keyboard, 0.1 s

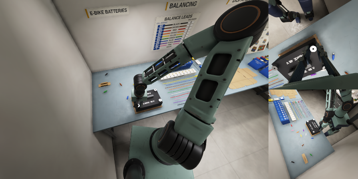R 30 645 290, 0 100 0, -100 0 -2, 23. Base. Camera 751, 0 83 56, 100 0 0

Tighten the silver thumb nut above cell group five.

> x8
